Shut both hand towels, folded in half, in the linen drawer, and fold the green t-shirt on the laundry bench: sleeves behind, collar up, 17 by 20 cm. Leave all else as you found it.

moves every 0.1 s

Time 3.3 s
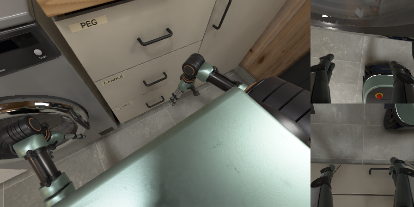C561 R539660345500600500417500445126t500425646i512574647m488574647e600604294 L400660276500600500583500555126t500575645i512426647m488426647e441628214 E467562

R500499499 L500499500
E508490
E528465
L500500499 E555431
R500499500 E581399
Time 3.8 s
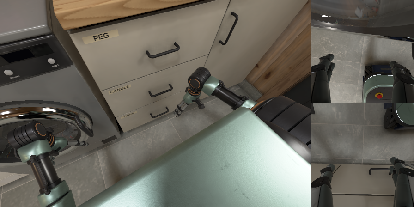C555 R549662339500600500412500452126t500425646i512574647m488574647e606607283 L404662283500600500588500548126t500575645i512426647m488426647e440630218 E472555

E596380
E597379
E583397
E555431
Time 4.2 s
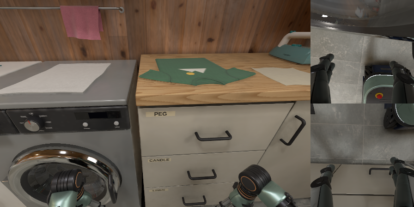C530 R584673313500600500401500485126t500425646i512574647m488574647e618617241 L429673310500600500599500515126t500575645i512426647m488426647e440641236 E492530

hold
hold
hold
hold
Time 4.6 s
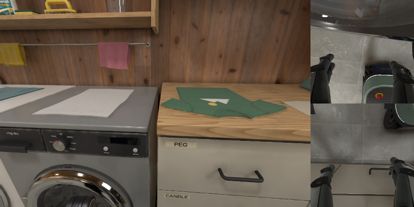C520 R596677300500600500400500499126t500425646i512574647m488574647e619622224 L442677319500600500600500501126t500575645i512426647m488426647e442645244 E500520

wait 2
E501500
E513500
E540502
E575503
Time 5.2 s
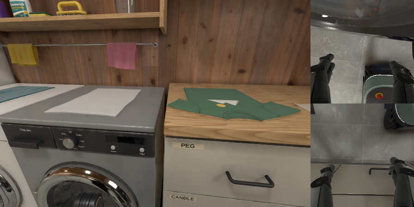C520 R602677292500600500400500507126t500425646i512574647m488574647e619622214 L449677324500600500600500492126t500575645i512426647m488426647e444645249 E505520

E607504
E629505
E635505
E625505
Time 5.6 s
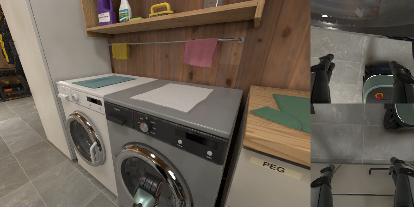C521 R622677234500600500417500556126t500425646i512574647m488574647e598621158 L505677336500600500583500444126t500575645i512426647m488426647e464645274 E534521

E598504
E561503
hold
hold
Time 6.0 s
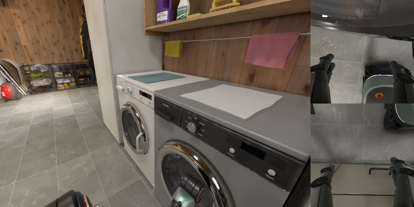C522 R620676201500600500435500576126t500425646i512574647m488574647e577621134 L535676331500600500565500424126t500575645i512426647m488426647e478644283 E550522

hold
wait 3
E498500
E487500
E465500
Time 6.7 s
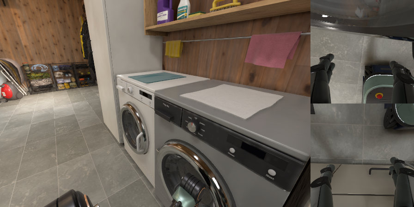C522 R621676203500600500434500575126t500425646i512574647m488574647e579621136 L533676332500600500566500425126t500575645i512426647m488426647e477644282 E549522

E435500
E404500
E376500
E354500
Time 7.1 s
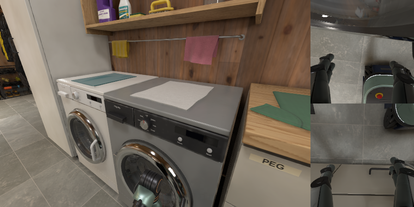C522 R619676251500600500410500543126t500425646i512574647m488574647e607621173 L489676336500600500590500457126t500575645i512426647m488426647e457644268 E526522

E339500
E330500
E329500
E335500
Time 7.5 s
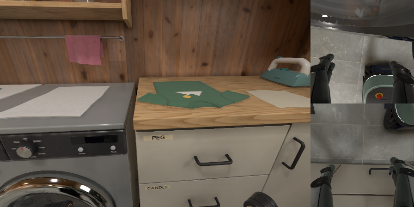C522 R575676320500600500403500475126t500425646i512574647m488574647e616621253 L420676301500600500597500525126t500575645i512426647m488426647e439644229 E486522

E349500
E372500
E399500
E431500
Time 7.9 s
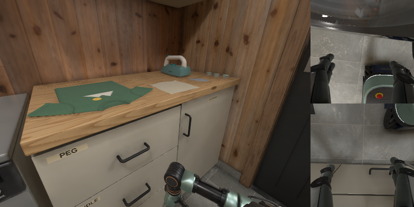C522 R516676344500600500430500429126t500425646i512574647m488574647e585621307 L392676249500600500571500571126t500575645i512426647m488426647e445644196 E455522

hold
hold
hold
hold
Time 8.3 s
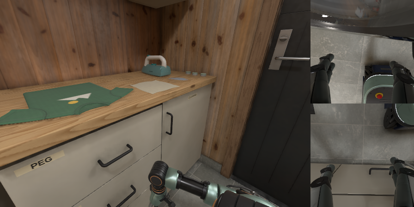C522 R505676345500600500436500423126t500425646i512574647m488574647e578621314 L391676239500600500564500577126t500575645i512426647m488426647e448644191 E450522

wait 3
E507506
E530525
E561553
E590578
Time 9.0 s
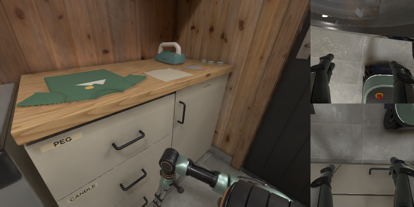C526 R516674344500600500429500429126t500425646i512574647m488574647e585619306 L392674249500600500571500571126t500575645i512426647m488426647e445642197 E455527

E603589
E592580
E563554
hold
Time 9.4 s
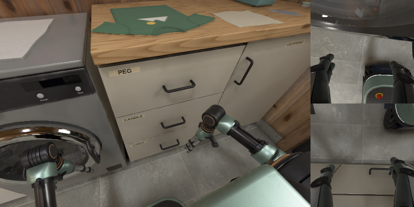C547 R562665331500600500407500463126t500425646i512574647m488574647e611610269 L411666292500600500593500537126t500575645i512426647m488426647e439634223 E478547

hold
hold
hold
hold
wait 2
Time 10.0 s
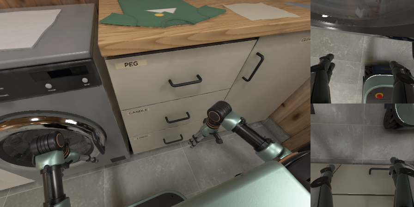C548 R565665330500600500406500465126t500425646i512574647m488574647e612610266 L413665295500600500594500535126t500575645i512426647m488426647e439633225 E480548

B494500499
B483501497
B469502494
B456503492
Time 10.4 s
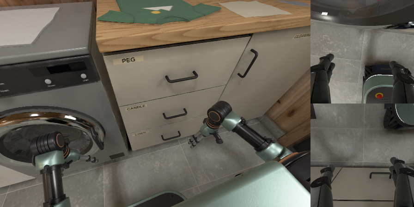C548 R565665329500600500406500465126t500425646i512574647m488574647e612609268 L413665295500600500594500535126t500575645i512426647m488426647e438633227 E480548

B447504490
B439504489
B435504488
B434504488
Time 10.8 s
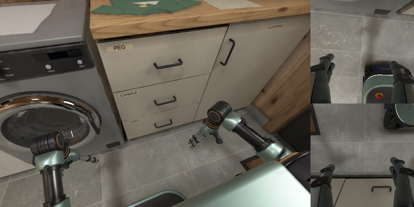C548 R565665330500600500406500465126t500425646i512574647m488574647e611609270 L413665295500600500594500535126t500575645i512426647m488426647e438633228 E480548

B438504489
B441504489
B450504491
B461503493
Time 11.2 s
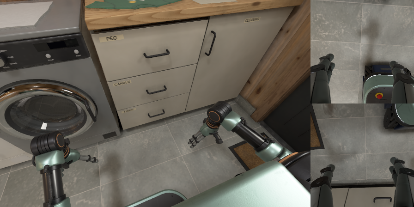C548 R564665330500600500406500465126t500425646i512574647m488574647e611610269 L413665296500600500594500535126t500575645i512426647m488426647e438633228 E480548

B473502495
B487501497
hold
hold
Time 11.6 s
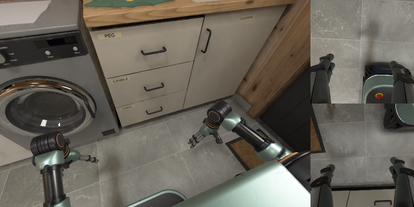C548 R565665330500600500406500465126t500425646i512574647m488574647e612610266 L413665295500600500594500535126t500575645i512426647m488426647e439633225 E480548

hold
hold
hold
R500502499e500503500 L500502499e500503500
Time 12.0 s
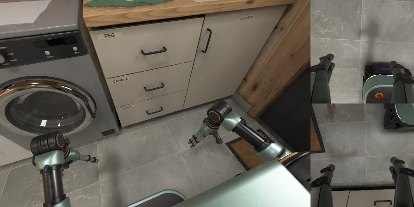C548 R565665330500600500406500465126t500425646i512574647m488574647e612610266 L413665295500600500594500535126t500575645i512426647m488426647e439633225 E480548

R500509500e500510500 L500509500e500510500
R500517500e499518500 L500518500e500518500
R500523500e498524499 L500524500e500522499
R500526499e497526498 L500526499e500523498
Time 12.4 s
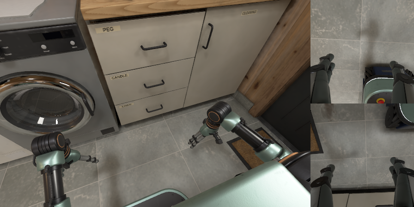C548 R565666330500600500406500465126t500425646i512574647m488574647e612609266 L413666295500600500594500535126t500575645i512426647m488426647e439632225 E480548

R500525499e497525498 L500525499e500522499
R500521500e499523500 L500521499e500521500
R500519500e500521501 L500520500e500521500
R500517500e502520501 L500518500e500521501
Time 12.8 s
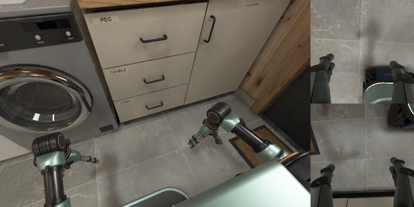C548 R565667330500600500406500465126t500425646i512574647m488574647e611610266 L413667295500600500594500535126t500575645i512426647m488426647e439632225 E480548

R499512499e504515503 L500512500e499519502
hold
hold
hold
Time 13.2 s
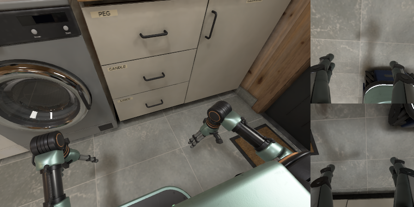C548 R565665330500600500406500465126t500425646i512574647m488574647e612609266 L413665295500600500594500535126t500575645i512426647m488426647e439633225 E480548

hold
hold
R496500504501503502500t500506500i500494500m500494500
R492500509502506504500t500512500i500488500m500488500
R489501513503509505500i500489500m500489500
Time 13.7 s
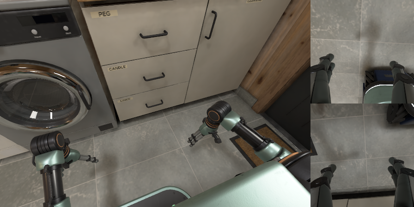C548 R563665331498600501405498468125t500428646i512570647m488570647e611611267 L413665295500600500594500535126t500575645i512426647m488426647e439633225 E480548

R488501514503509506500t500510499i500490499m500490499
R486501514503510507500t500507500i500489500m500489500
R486501515504510507500t500506500i500489500m500489500
R485501515504511507500t500505500i500488500m500488500
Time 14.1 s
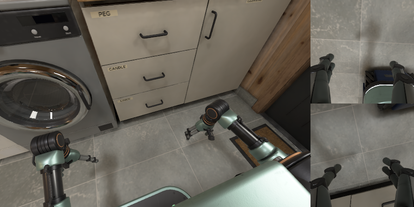C548 R557666338488599506402490482095t500442646i512554647m488554647e607614268 L413665295500600500594500535126t500575645i512426647m488426647e439633225 E480548

R485501516504511507500t500506500i500489500m500489500
R484501517504512508500t500507500i500489500m500489500
R483502518504513508500t500508500i500488500m500488500
R482502519504513508500t500509500i500489500m500489500
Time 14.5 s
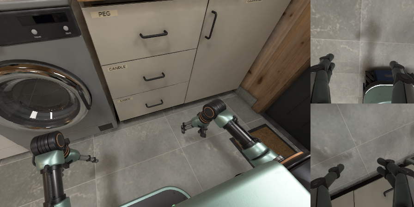C548 R550667345479597514402479499075t500449646i512541647m488541647e602618268 L413665295500600500594500535126t500575645i512426647m488426647e439633225 E480548

R482502518504513508500t500509500i500495500m500495500
R482502519505513509500t500509500i500495500m500495500
R481502519505514509500t500509500
R481502519505514509500t500502499
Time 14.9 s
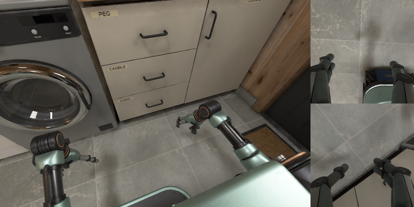C548 R542668353471593524407467516057t500460646i512534647m488534647e595622269 L413665295500600500594500535126t500575645i512426647m488426647e439633225 E480548

R481502520505514509500t500513498i500488498m500488498
R481502520505514509500t500502500i500499500m500499500
R480502519505514509500t500514498i500492498m500492498
R481502519505514509500t500499501i500505501m500505501
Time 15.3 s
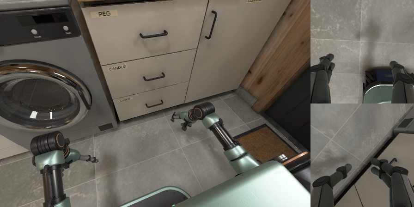C548 R534669362466587536417454531044t500467645i512528646m488528646e586627268 L413665295500600500594500535126t500575645i512426647m488426647e439633225 E480548

R481502520505514509500
R481502520505514509500i500506501m500506501
R480502520505514509500
R481502519504513509500
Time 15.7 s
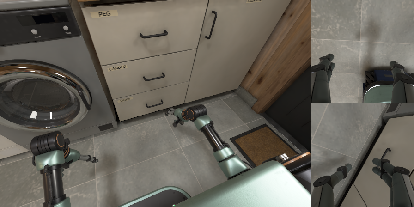C548 R526671371463579549431442543049t500466646i512532647m488532647e577630268 L413665295500600500594500535126t500575645i512426647m488426647e439633225 E480548

R481502518504513509500
R482502518504513508500
R482502517504513508500
R483501518505512508500
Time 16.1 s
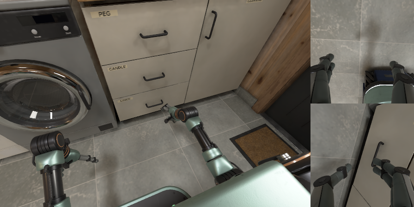C548 R519672378464573558446433551050t500466646i512533647m488533647e566632269 L413665295500600500594500535126t500575645i512426647m488426647e439633225 E480548

R484502516504512508500
R484502516504511507500
R484502515504511507500
R485501514504510506500
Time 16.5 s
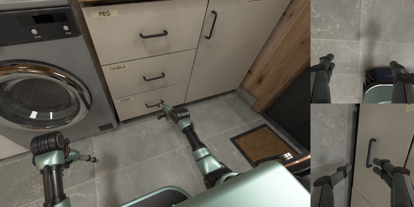C548 R512673386467565569464424554050t500466646i512533647m488533647e557632271 L413665295500600500594500535126t500575645i512426647m488426647e439633225 E480548

R487501513503510506500
R487501512503509506500
R489501510502508505500
R493500506
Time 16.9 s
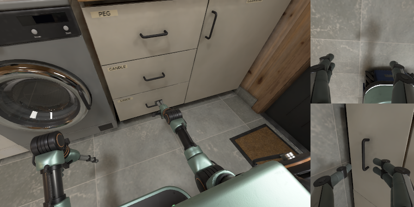C548 R506674391471560575478420555050t500466646i512533647m488533647e550632273 L413665295500600500594500535126t500575645i512426647m488426647e439633225 E480548

R497499503501502501500
hold
R501499499
R501499499t500505500i500496500m500496500
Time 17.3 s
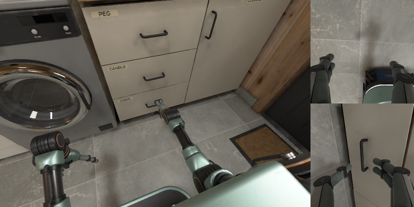C548 R506673392472559576480419555050t500466646i512533647m488533647e549631273 L413665295500600500594500535126t500575645i512426647m488426647e439633225 E480548

R500500501i500495500m500495500
R499501504t500505500i500495500m500495500
R499502505t500506500i500495500m500495500
R499503504t500505500i500495500m500495500
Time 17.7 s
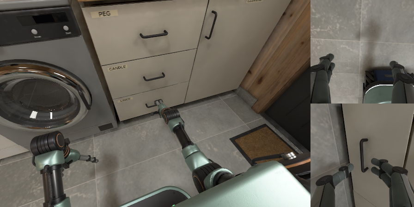C548 R505674393472559576480419555039t500472646i512528647m488528647e549631274 L413665295500600500594500535126t500575645i512426647m488426647e439633225 E480548

R499502504t500503499i500498499m500498499
R498502504t500511497i500491498m500491498
R498502505t500502500i500498500m500498500
R498503504t500509498i500493499m500493499
